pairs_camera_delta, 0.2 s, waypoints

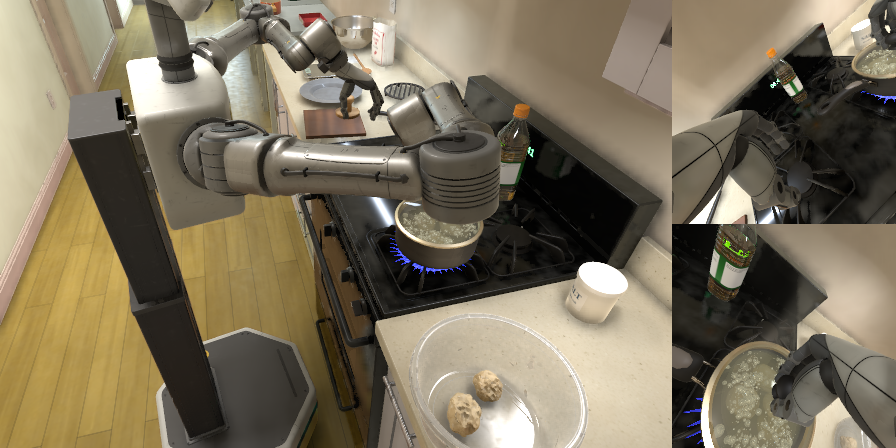R 238 -41 1002, -8 83 55, 100 9 1, 22, tips 15 29 134, 25 66 135, 7 68 135, -11 63 131. L 66 -310 1238, 0 77 63, -100 4 -5, 59, tips 12 -13 134, 25 -88 136, 6 -89 135, -11 -90 131. Base. Camera 1701, 0 -77 -63

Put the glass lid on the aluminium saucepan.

R: position x=+0 y=-1 z=+0 grip=+1 thumb thumb_x=+0 thumb_y=-1 thumb_z=+0 index index_x=+0 index_y=+1 index_z=+0 middle middle_x=+0 middle_y=+1 middle_z=+0 ring ring_x=+0 ring_y=+1 ring_z=+0 | L: position x=+0 y=+0 z=+0 grip=+1 thumb thumb_x=+1 thumb_y=+0 thumb_z=+0 index index_x=+0 index_y=+0 index_z=+0 middle middle_x=+0 middle_y=+0 middle_z=+0 | base forward=+0 left=+0 turn_left=+0.0
